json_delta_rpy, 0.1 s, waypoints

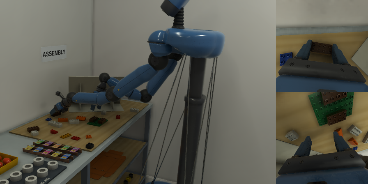R 554 39 86, 21 11 -97, 12 98 14, 69. L 829 122 34, 74 -21 -64, -27 -96 0, 63. Base. Camera -311 1696 690, 31 -92 -25, -94 -33 6

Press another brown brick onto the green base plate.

{"right": {"position": {"x": -0.1, "y": 0.0, "z": 0.0}}, "left": {"position": {"x": -0.3, "y": 0.1, "z": -0.5}, "rotation": {"roll": 0.1, "pitch": 0.0, "yaw": 0.5}, "grip": 0.56}, "base": {"forward": -0.4, "left": 0.4, "turn_left": 0.0}}
